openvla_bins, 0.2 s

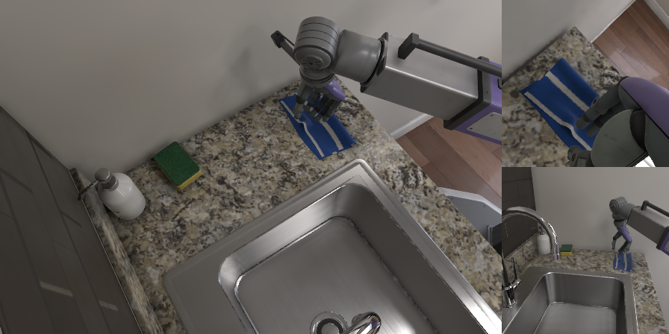R 117 -122 856, -31 63 71, 74 -31 60, 22, tips 15 29 122, 21 66 123, 4 66 123, -13 66 119, -28 68 108. Camera 1709, -4 -43 -90

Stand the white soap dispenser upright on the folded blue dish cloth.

127 126 124 127 126 129 109 128 123 128 128 134 128 128 134 128 128 133 128 128 133 127
